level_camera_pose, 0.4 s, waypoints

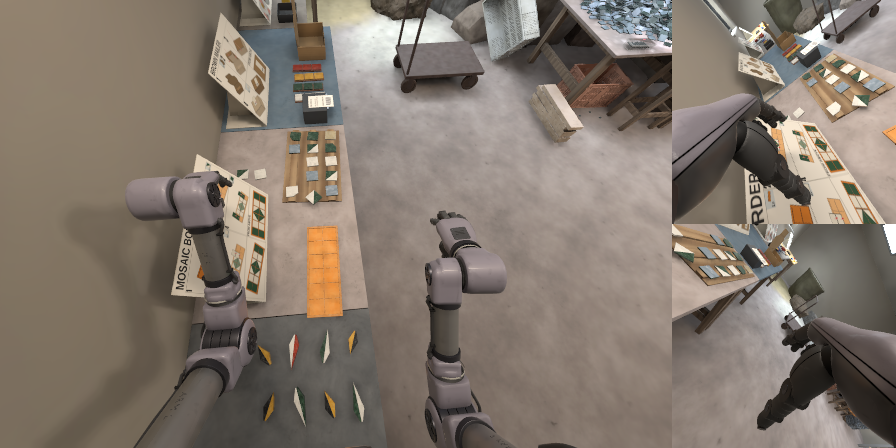R 294 628 240, 23 96 17, -10 -15 98, 96, tips 15 -12 123, 26 105 124, 5 106 125, -16 106 122, -40 102 103. L -301 555 318, 0 100 0, 9 0 -100, 96, tips 15 12 123, 26 -105 124, 5 -106 125, -16 -106 122, -40 -102 103. Base. Head -5 65. Camera 844, 0 91 42, 100 0 0
R573657310523596517490485598096t500500500i500500500m500500500r500500500l500500500 L425639329500600500509500400096t500500500i500500500m500500500r500500500l500500500 B500500500 E500500

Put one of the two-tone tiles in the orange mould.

R567656306500600501509499600096
